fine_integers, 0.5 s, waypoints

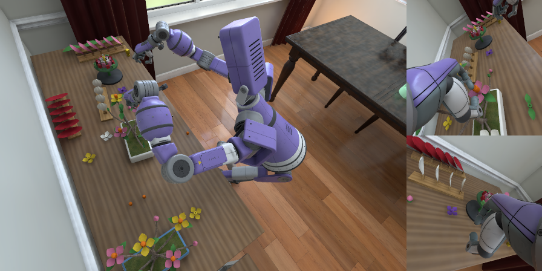R 712 -234 157, 5 1 -100, 97 26 5, 9, tips 17 30 106, 17 65 108, 6 43 74, -10 40 66. L 587 125 212, -1 0 -100, -86 51 1, 9, tips 17 -30 106, 18 -64 108, 7 -43 74, -10 -41 66. Base. Camera 262 672 923, 3 -56 -83, -97 -20 11
71203,-23388,15724,18948,24636,667,928,1739,2953,10635,1749,6455,10799,582,4308,7368,-1010,4021,6566,58745,12527,21208,15578,-27214,-43,868,1715,-2990,10603,1759,-6405,10768,673,-4311,7362,-987,-4072,6559,0,0,0

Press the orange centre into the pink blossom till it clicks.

71215,-23411,15698,18949,24637,670,915,1737,2963,10634,1732,6441,10788,570,4319,7390,-1012,4008,6493,59079,12541,19561,15595,-27227,-34,865,1710,-2997,10601,1724,-6402,10757,670,-4315,7285,-986,-4072,6569,19,-11,0
